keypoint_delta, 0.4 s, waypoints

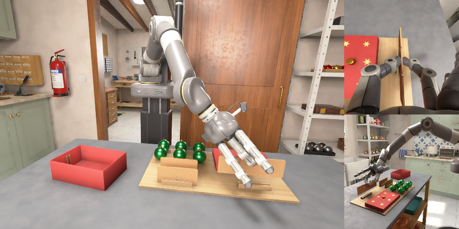R 246 261 504, 69 70 -19, -20 -7 -98, 0, tips 0 -12 175, 30 124 157, 0 8 177, -30 124 157. Camera 370, 1 24 97, 100 -3 0

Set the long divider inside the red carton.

R363459521499500493497500494t500516492i500500500m500475487r500500500
